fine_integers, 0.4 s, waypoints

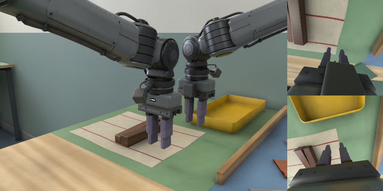R 147 -123 56, 0 0 -100, -95 -30 0, 29. L 85 47 54, 0 0 -100, -95 -30 0, 29. Base. Camera -384 374 315, 83 -50 -25, -52 -85 -1
14729,-12320,5645,-25296,18619,54,2858,8538,4743,5441,25310,-18596,-5,2906,0,0,0

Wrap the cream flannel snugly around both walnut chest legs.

14040,-13072,5245,-25349,18509,4,2858,8709,4640,5241,25463,-18443,53,2906,26,-42,-1
